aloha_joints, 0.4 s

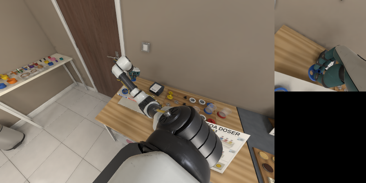R joints 31 27 86 -13 -107 67, 476 -509 265, 0 -1 -100, 10 -100 1, 5, tips 15 36 124, 24 56 125, 6 57 126, -10 43 57, -22 42 52. Torso joints 455. Base. Head -49 47. Camera 44 -66 757, 45 -51 -73, -75 -66 0
[0.547, 0.469, 1.498, -0.234, -1.872, 1.165, 0.06, 0.015, 0.036, 0.124, 0.024, 0.056, 0.125, 0.006, 0.057, 0.126, -0.010, 0.043, 0.057, -0.022, 0.042, 0.052, 0.455, 0.000, 0.000, 0.000, -0.854, 0.818]

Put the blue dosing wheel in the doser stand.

[0.521, 0.272, 1.525, -0.376, -1.794, 1.074, 0.00, 0.014, 0.044, 0.122, 0.023, 0.053, 0.124, 0.006, 0.052, 0.123, -0.010, 0.043, 0.057, -0.021, 0.041, 0.051, 0.455, 0.000, 0.000, 0.000, -0.854, 0.817]
